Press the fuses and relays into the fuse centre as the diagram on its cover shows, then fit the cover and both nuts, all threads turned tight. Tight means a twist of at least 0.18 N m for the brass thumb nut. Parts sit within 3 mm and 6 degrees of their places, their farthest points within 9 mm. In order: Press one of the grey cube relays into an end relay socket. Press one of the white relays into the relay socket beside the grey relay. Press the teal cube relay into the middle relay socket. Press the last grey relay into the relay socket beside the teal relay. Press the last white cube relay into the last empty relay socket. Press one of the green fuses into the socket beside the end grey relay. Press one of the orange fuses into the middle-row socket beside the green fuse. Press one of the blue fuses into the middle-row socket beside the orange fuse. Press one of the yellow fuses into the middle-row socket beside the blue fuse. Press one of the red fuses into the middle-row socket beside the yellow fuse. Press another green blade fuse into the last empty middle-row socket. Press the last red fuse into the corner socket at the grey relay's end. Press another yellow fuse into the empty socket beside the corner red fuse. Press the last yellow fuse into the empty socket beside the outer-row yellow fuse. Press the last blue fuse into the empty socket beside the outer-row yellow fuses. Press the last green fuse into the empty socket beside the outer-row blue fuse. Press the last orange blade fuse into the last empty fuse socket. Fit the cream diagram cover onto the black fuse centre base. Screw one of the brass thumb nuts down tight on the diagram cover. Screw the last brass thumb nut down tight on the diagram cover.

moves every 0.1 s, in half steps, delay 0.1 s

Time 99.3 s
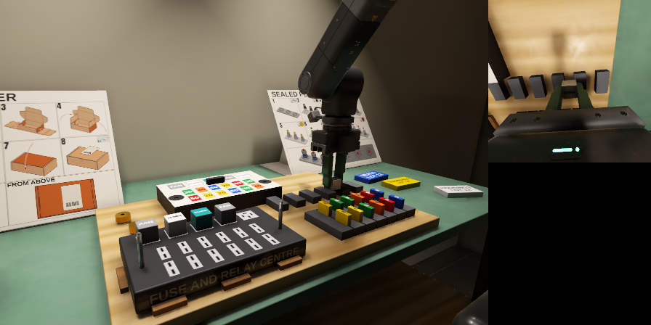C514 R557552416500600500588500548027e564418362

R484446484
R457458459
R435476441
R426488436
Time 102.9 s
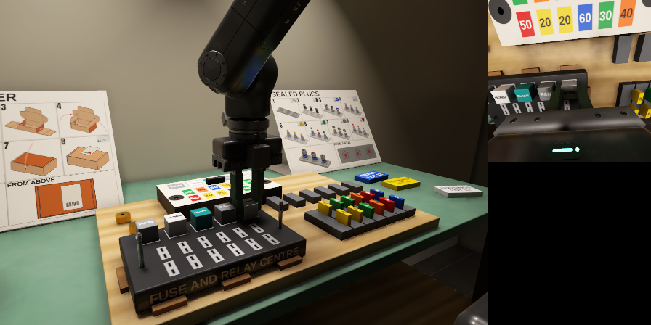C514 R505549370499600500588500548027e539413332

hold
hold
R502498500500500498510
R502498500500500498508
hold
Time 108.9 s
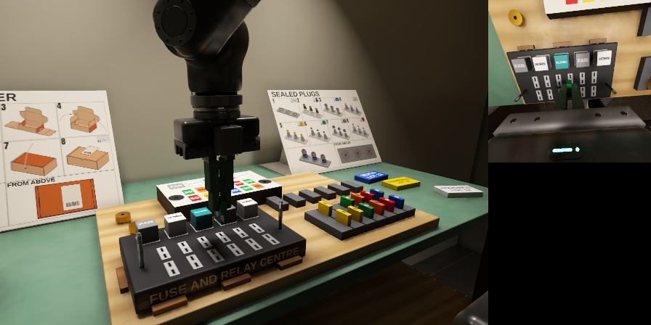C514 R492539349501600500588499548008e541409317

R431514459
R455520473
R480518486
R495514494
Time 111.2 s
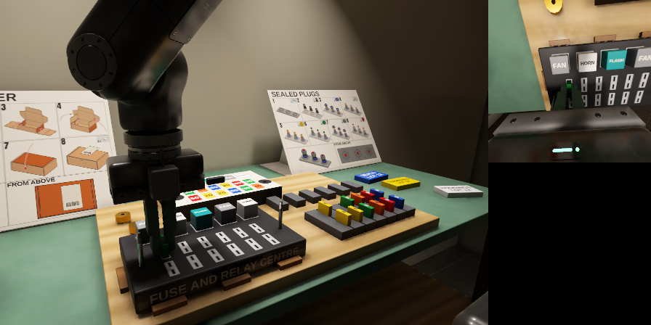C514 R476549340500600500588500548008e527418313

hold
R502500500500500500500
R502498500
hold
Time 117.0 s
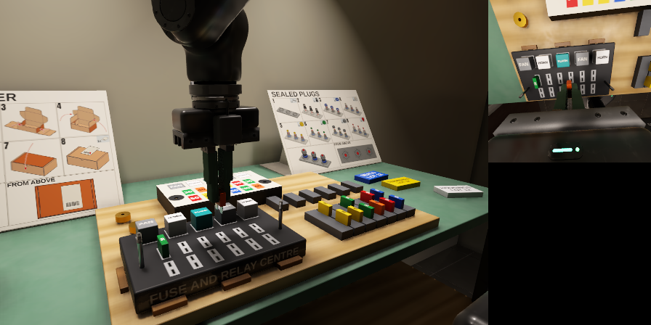C514 R492536349501600500588499548008e544407317

R452536469
R478534484
R494524497
R500512500
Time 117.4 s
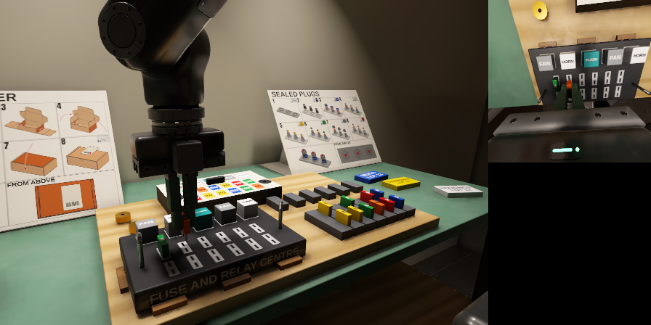C514 R482543343500600500588500548008e534412315

hold
hold
hold
R504508500
R504518498
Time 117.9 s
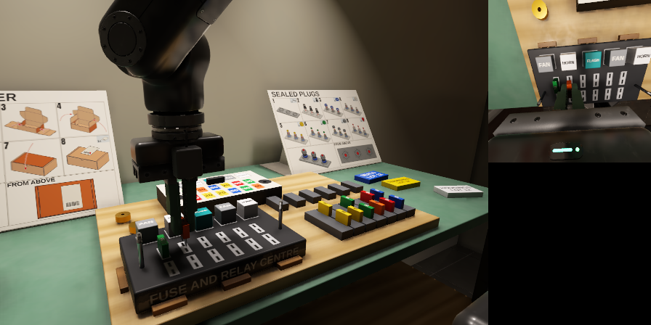C514 R482544344500600500588500548008e533413315

R502526500
R502528500
R502534500
R502534498
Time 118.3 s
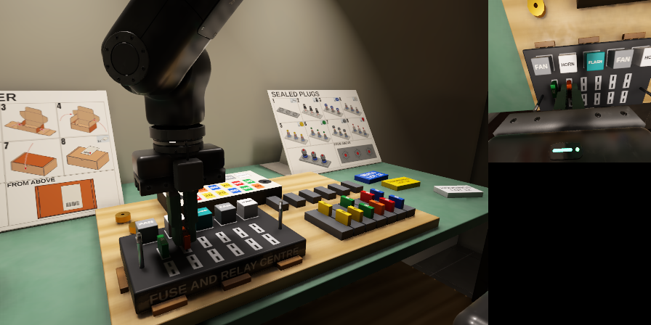C514 R482548344500600500588500548008e530415315

R502518500
R502502498
R502500500
hold
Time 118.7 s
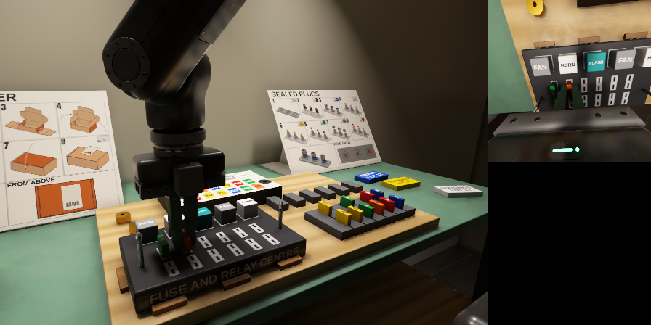C514 R482549344500600501588500548008e529416315

hold
R502498498498500500512
hold
hold
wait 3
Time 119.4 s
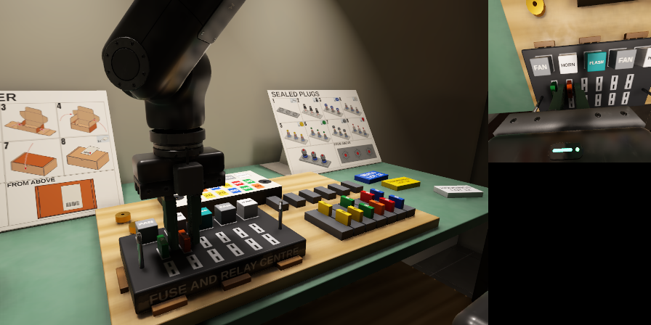C514 R482549343500600500588500548020e529416315

R504486502
R502462502
R521456512
R558472532
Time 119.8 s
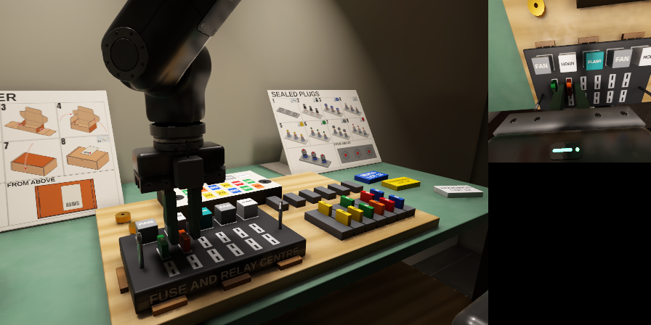C514 R482546343500600500588500548020e532414315

R584488547
R593496554
R597498556
R597500556
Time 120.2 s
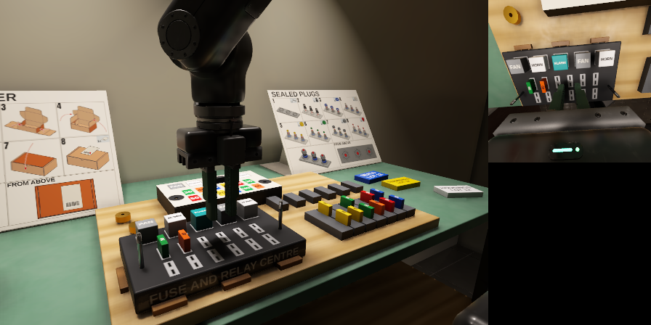C514 R497542352500600499588501548020e542409319

R597500556
R597498556
R597498556
R597498554
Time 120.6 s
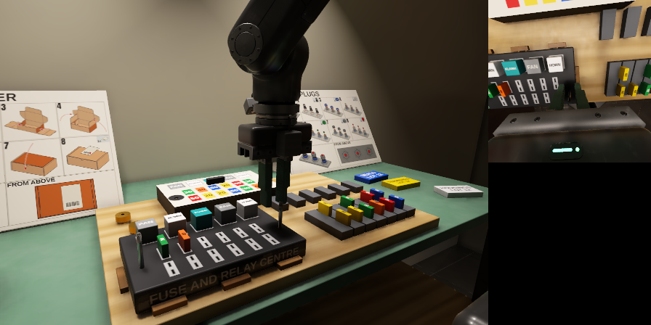C514 R518542364500600499588501548020e551406326

R595500554
R595500556
R595500558
R597500556
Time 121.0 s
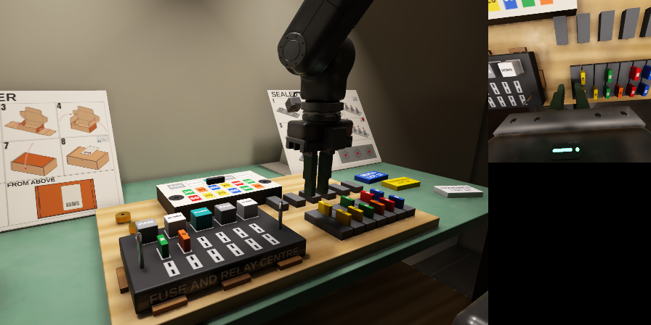C514 R539542376499600499588501548020e560404333

R597500556
R595502556
R595508556
R595514556
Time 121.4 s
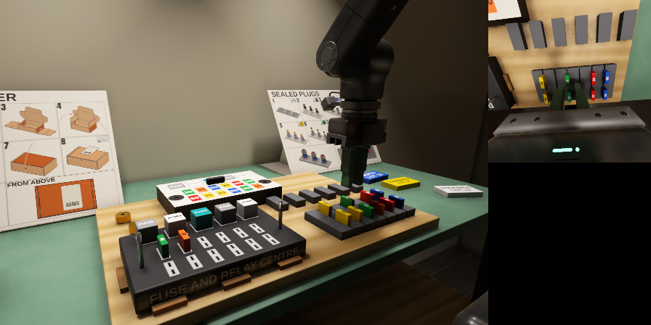C514 R560542388499600499588501548020e569404341

R575526544
R543540525
R515542510
R504530504
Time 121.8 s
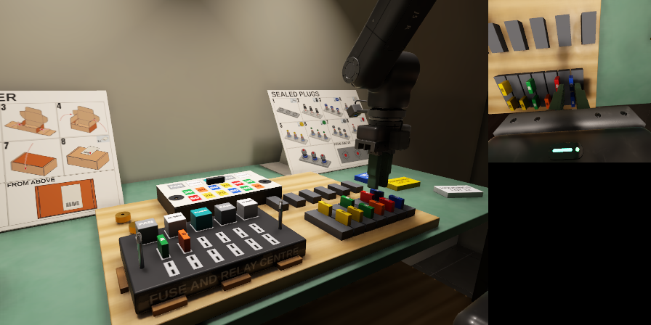C514 R575548397499600499588501548020e575408352

R502516500
hold
hold
hold
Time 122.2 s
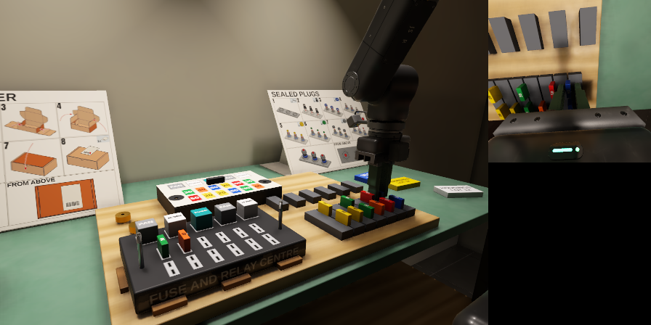C514 R576553397500600500588500548020e573411356

hold
hold
R498498498
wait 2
R500500498
hold
R500498498500500500480
R500498498
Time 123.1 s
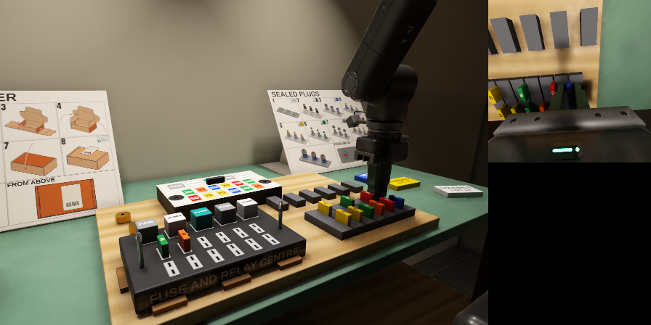C514 R576553397500600500588500548020e573411356

hold
hold
hold
hold
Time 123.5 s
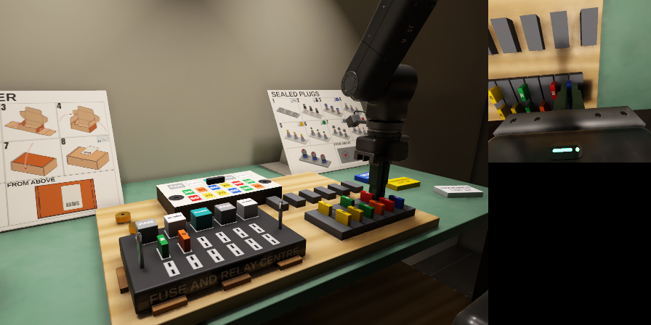C514 R575553397500600500588500548008e573411356

R500494498
R500470496
R493444493
R470434479
R444438466
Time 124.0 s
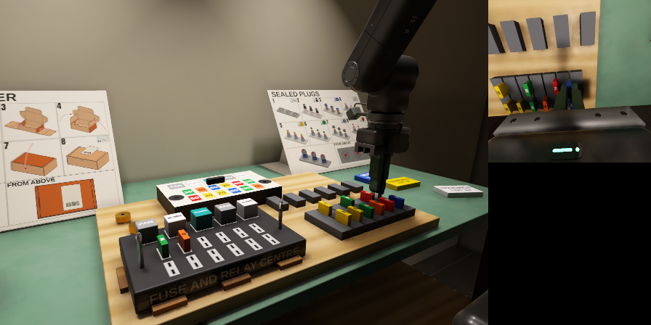C514 R575546397500600500588500548008e575408350

R427454456
R420468449
R416480447
R414486447
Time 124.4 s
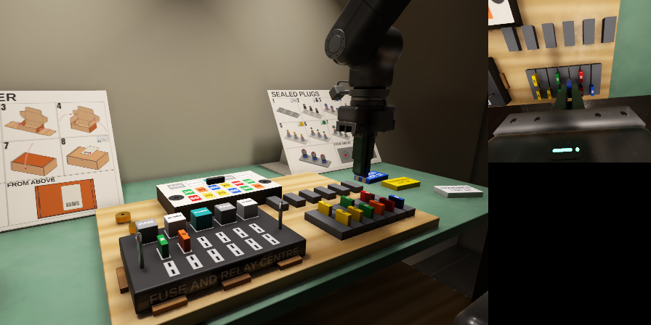C514 R560536388501600500588500548008e572402336

R412492448
R412496448
R412498448
R412500448
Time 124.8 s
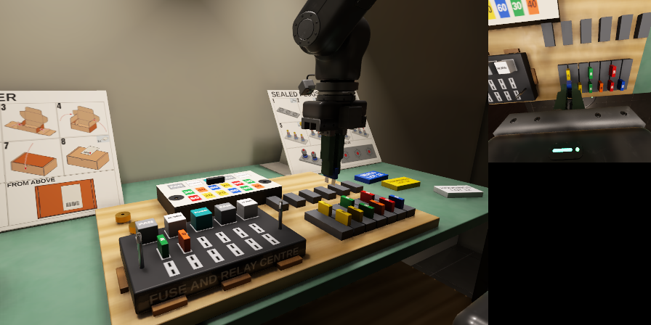C514 R541534377501600500588499548008e566401328

R412500448
R414500447
R414500447
R412502448
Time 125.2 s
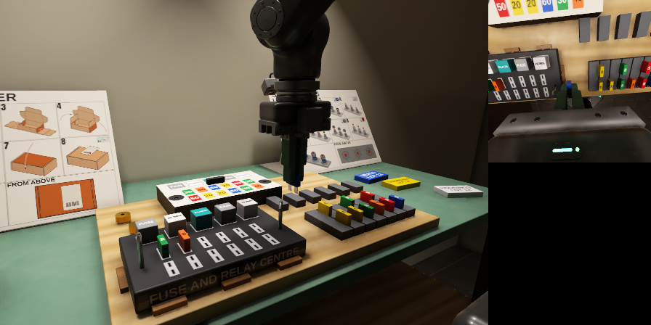C514 R522534366501600500588500548008e558402323

R412506448
R414508447
R416514449
R420522453
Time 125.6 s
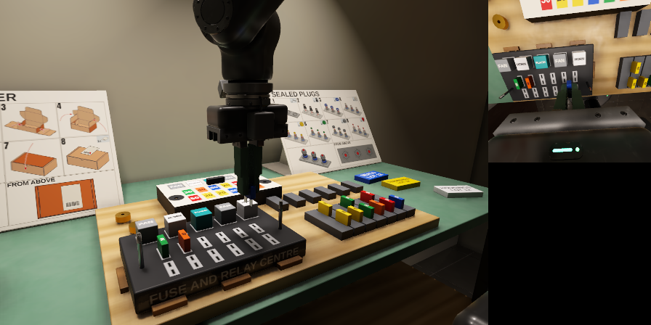C514 R503535355501600500588500548008e549405319

R440532464
R465538478
R487530489
R498518498
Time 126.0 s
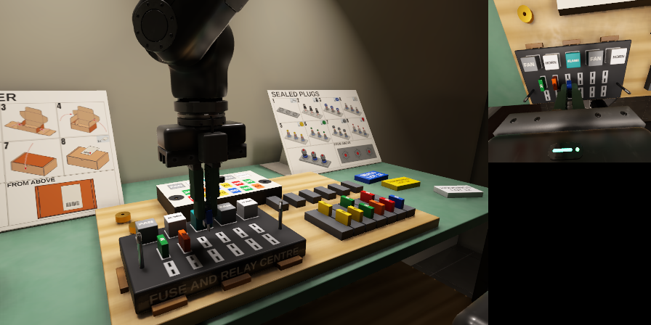C514 R489541347501600500588500548008e538410316

hold
hold
hold
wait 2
R506500501
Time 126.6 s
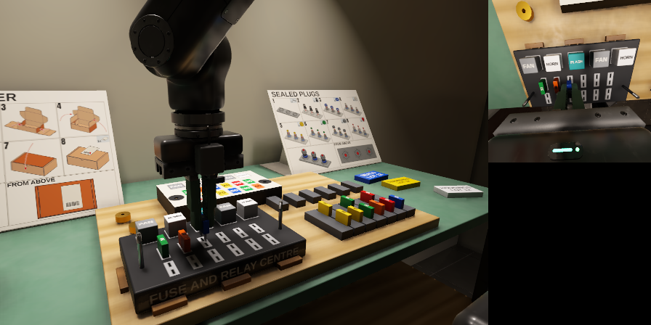C514 R488544347500600500588500548008e536412317

hold
hold
hold
R502506500
R502516500
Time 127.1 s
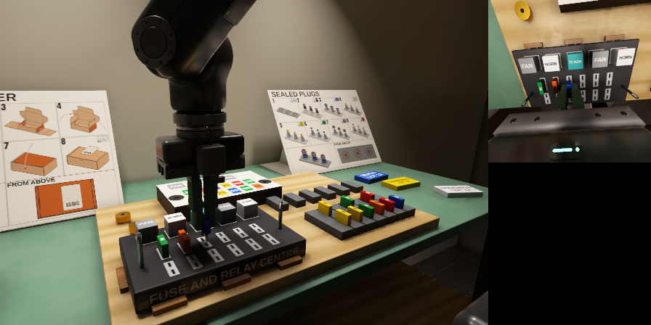C514 R489544347500600500588500548008e536412317

R502524500
R502528500
R502534500
R502534500
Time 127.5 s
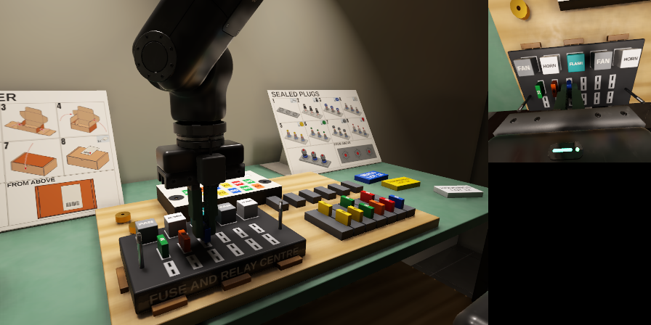C514 R489548347500600500588500548008e533414318

R502524500
R502502500
R502500500
hold
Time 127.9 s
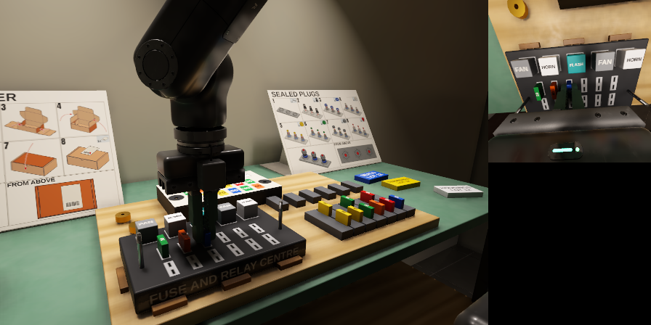C514 R489549347500600500588500548008e532414318

hold
R502500500500500500512
hold
hold
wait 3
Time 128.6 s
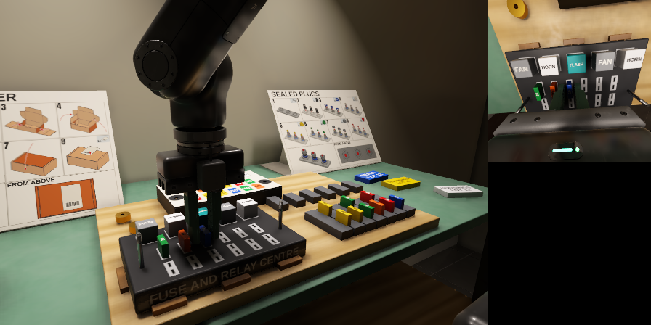C514 R489549347500600500588500548020e532414318

R502484500
R502462500
R519456510
R549470529
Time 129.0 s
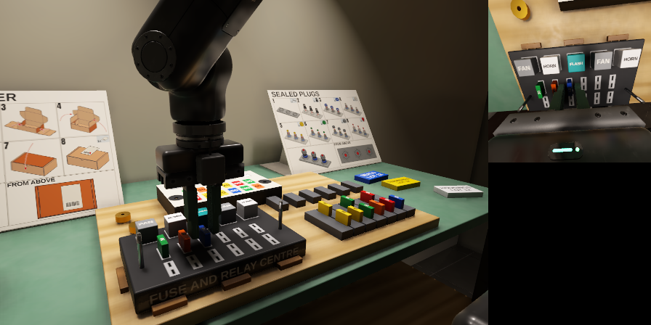C514 R489546347500600500588500548020e535412317

R573488542
R582496547
R584498549
R584500549
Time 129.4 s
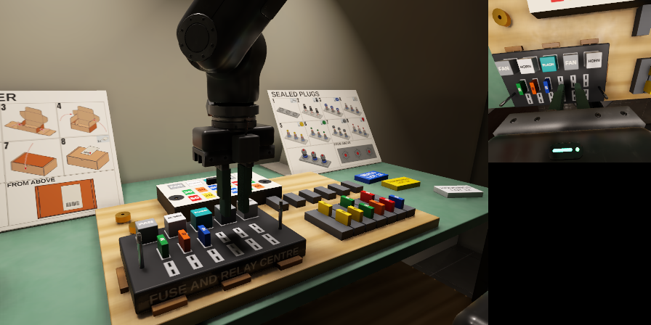C514 R502542355500600500588500547020e544408321

R584500549
R582500549
R582502549
R584504549
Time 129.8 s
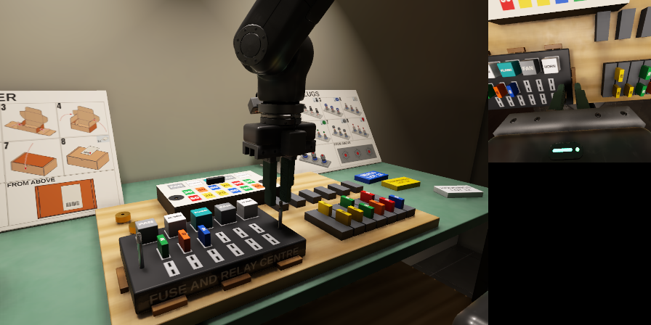C514 R520542366499600500588501548020e552406327

R582508549
R582512549
R567524539
R539540522
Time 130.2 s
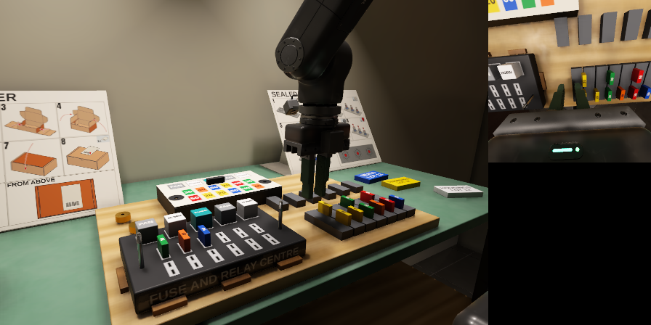C514 R538544376499600500588501548020e558405334

R515542508
R504530502
R502514500
R500504498
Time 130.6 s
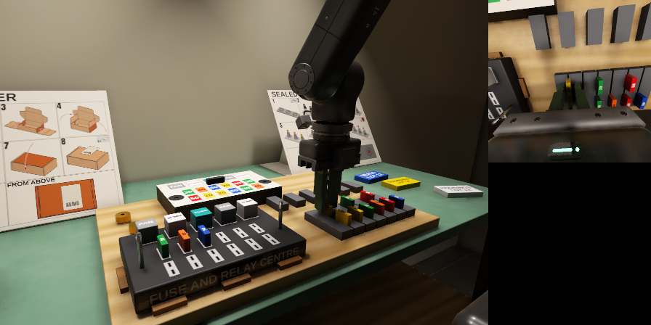C514 R543552379500600500588500548020e555409342

hold
hold
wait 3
R500500498
hold
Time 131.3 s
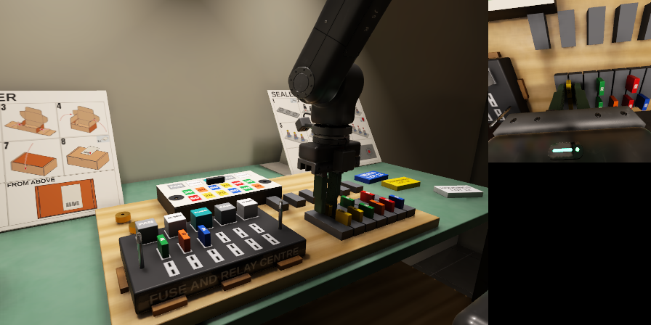C514 R543552379500600500588500548020e555410342

hold
hold
R502498500500500500480
hold
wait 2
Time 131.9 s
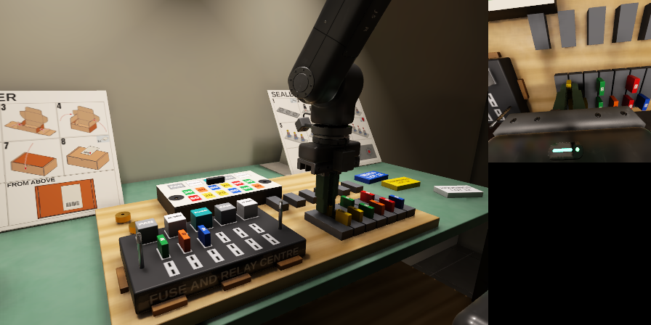C514 R543552379500600500588500548008e555410342

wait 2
R500484498
R498456496
R485436488
R461432472
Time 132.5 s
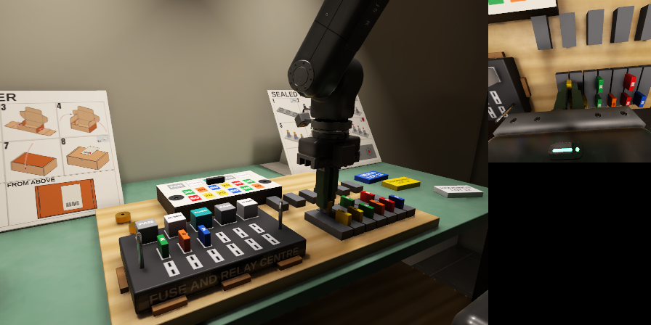C514 R542548379500600500588500547008e557407339

R437442461
R424458450
R416474447
R413486445
